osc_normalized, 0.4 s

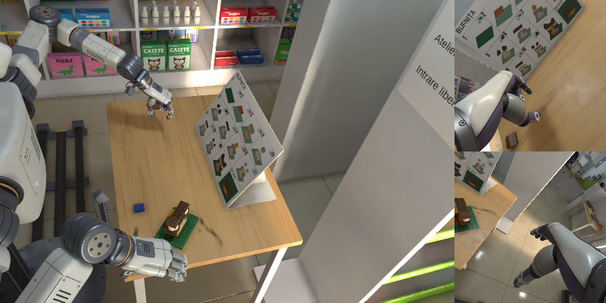R 390 -345 267, 0 0 -100, 100 0 0, 96, tips 15 -12 123, 21 106 124, 4 106 125, -13 107 122, -28 104 102. L 497 343 90, 0 -1 -100, -96 29 0, 26, tips 15 -18 124, 15 -75 126, 6 -43 74, -10 -40 66, -21 -39 59. Base. Camera 364 -708 1035, 26 64 -72, 96 -25 12

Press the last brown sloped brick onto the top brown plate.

[0.000, 0.000, 0.000, 0.000, 0.000, 0.000, -1.00, 0.000, 0.000, 0.000, 0.000, 0.000, 0.000, 0.000, 0.000, 0.000, 0.000, 0.000, 0.000, 0.000, 0.000, 0.000, 0.035, 0.654, -0.132, 0.000, 0.001, 0.120, 0.46, 0.000, 0.000, 0.000, 0.000, 0.000, 0.000, 0.000, 0.000, 0.000, 0.000, 0.000, 0.000, 0.000, 0.000, 0.000, 0.000, 0.000, 0.000]
